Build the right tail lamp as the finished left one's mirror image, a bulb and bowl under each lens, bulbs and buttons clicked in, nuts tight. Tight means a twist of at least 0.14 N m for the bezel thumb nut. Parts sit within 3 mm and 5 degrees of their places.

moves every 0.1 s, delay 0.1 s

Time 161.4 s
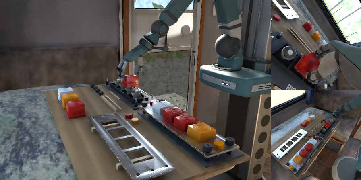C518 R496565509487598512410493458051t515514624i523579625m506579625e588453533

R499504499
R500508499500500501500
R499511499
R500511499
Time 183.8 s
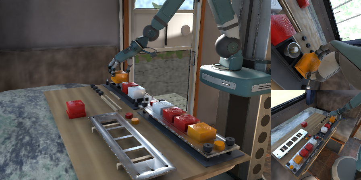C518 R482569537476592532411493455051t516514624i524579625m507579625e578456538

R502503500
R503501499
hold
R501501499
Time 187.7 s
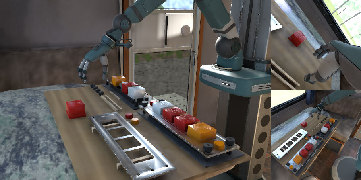C518 R459562486493599510411498454064t515507624i524586625m507586625e560467522

R480503451494502497500
R481505454495502497500
R482510458495502497500
R485514464496502498500
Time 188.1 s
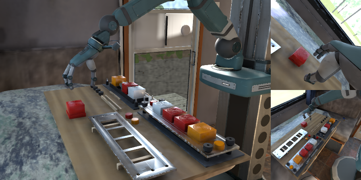C518 R451563466498600503410500456064t515507624i524586625m507586625e551477514

R490517477
R496517490
R499510498
hold
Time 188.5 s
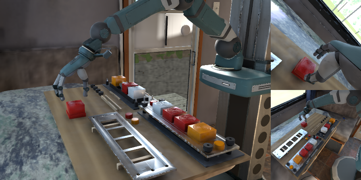C518 R447569456501600500410500457065t515507624i524586625m507586625e546486508

hold
R501501500
R501502500
R501507500
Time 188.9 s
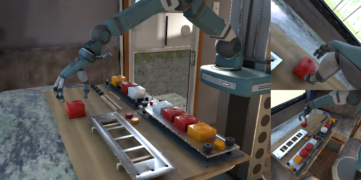C518 R447570456500600499410500457065t515507624i524586625m507586625e545486508

R500513500
R500515500
R500512500500501500500
R500508500
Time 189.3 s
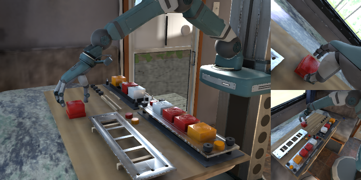C518 R447575456500600499410500457065t515507624i524586625m507586625e545488507

R500505500
R500502500500500500500
hold
Rt500506500i500495500m500495500
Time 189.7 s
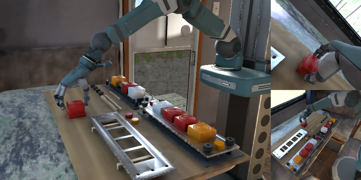C518 R447577456500600499409500458065t515507624i524586625m507586625e544489507

hold
Rt500506500i500495500m500495500
Rt500505500i500495500m500495500
Rt500504500i500495500m500495500
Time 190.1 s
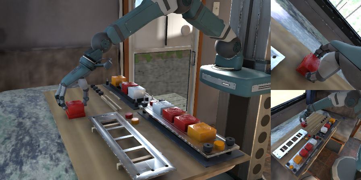C518 R447577456500600499409500458054t515512624i524581625m507581625e544489507

Rt500499500i500495500m500495500
Rt500502500i500499500m500499500
Rt500506500
hold
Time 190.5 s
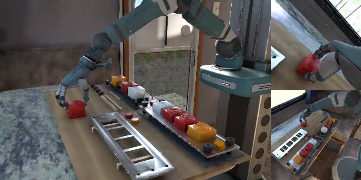C518 R447577456500600499409500458052t515512624i524578626m507578626e544489507

Rt500507500i499498500m500498500
Rm500496499
Ri499496499
hold
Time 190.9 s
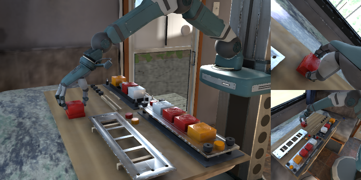C518 R447577456500600499409500458051t515514625i524580626m507579626e544489507

R500500500502497501500
R501501499505492503500
R501502498507488504500
R501502498508487505500
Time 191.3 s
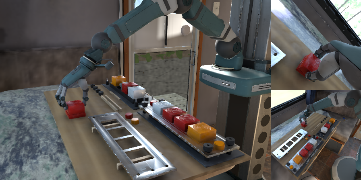C518 R447577456498600503413500451050t515514625i523579625m507579625e544489507

R501502499508487505500
R502502499508487506500
R502502498508486506500
R502501498508486507500
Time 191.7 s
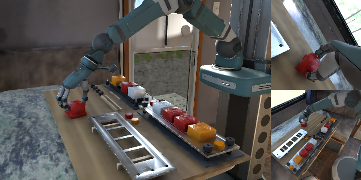C518 R447578456488598513423500436050t515514625i523579625m507579625e545489506

R501501499506489506500
R501501500
R500496500
R500488500
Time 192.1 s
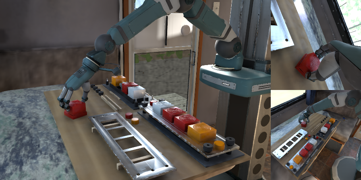C518 R447578456480596518432500427050t515514625i523579625m507579625e545488506

R500476500t500506499i501498500
R500467500
R502464503
R505464507500501500500
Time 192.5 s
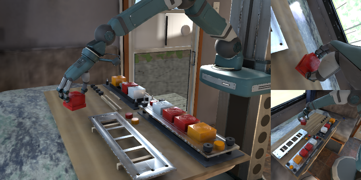C518 R447567456480596518432500427051t515514624i524579625m507579625e548484507

R511471518500502500500
R519481530499503500500
R525490539499505501500
R528495545499506501500
